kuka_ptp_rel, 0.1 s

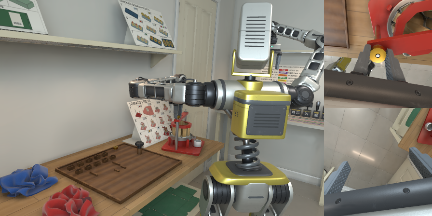R joints -22 143 53 83 -42 108 -144, 379 -244 518, 0 0 -100, 0 100 0, 110. L joints 86 55 -79 112 -90 97 100, 413 230 219, 1 0 -100, 70 -72 1, 27. Torso joints 464. Base. Camera -882 429 522, 98 -8 -20, -7 -100 4

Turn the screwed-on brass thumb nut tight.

R: PTP_REL {A1 0.03, A2 0.02, A3 0.02, A4 0.03, A5 0.03, A6 0.01, A7 0.05}
L: PTP_REL {A1 -0.27, A2 0.16, A3 0.34, A4 0.13, A5 -0.07, A6 -0.08, A7 -10.84}
L: GRIP(17.0)
